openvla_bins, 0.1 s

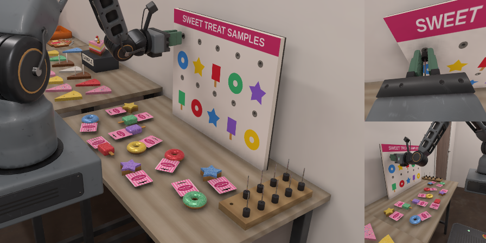R -21 -257 1198, 82 -23 53, 57 36 -74, 15. Camera 571, 3 -90 -43

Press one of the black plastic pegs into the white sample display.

130 127 129 128 128 128 1
